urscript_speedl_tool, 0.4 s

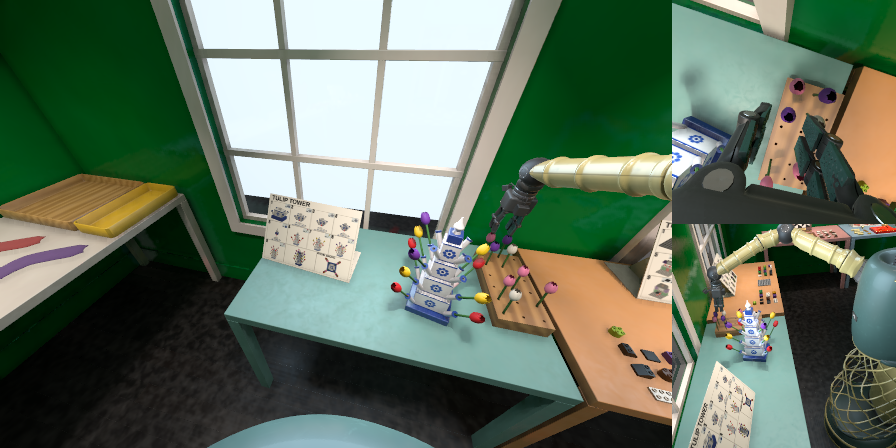R 617 543 685, 2 99 10, 97 0 -24, 44. Base. Camera 792, 0 61 79, 100 0 0

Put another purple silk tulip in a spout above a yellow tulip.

speedl(in_tool([-0.007, 0.021, 0.102, 0.00, 0.00, 0.00]), a=5)
rq_move(156)
set_base([0.000, 0.000, 0.000])
